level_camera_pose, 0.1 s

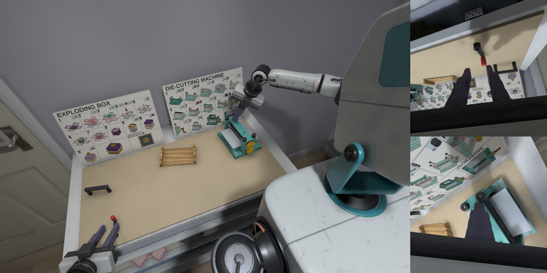R 104 665 742, -33 94 13, 88 35 -32, 0. L -362 705 255, -10 57 81, -99 0 -12, 35. Base. Camera 784, -4 73 69, 100 6 0
R526666435467594513588535468000 L410676314490557581401500488035 B500500500

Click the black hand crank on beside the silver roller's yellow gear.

R526668435468594512588535468000 L409677313490557582401501487035
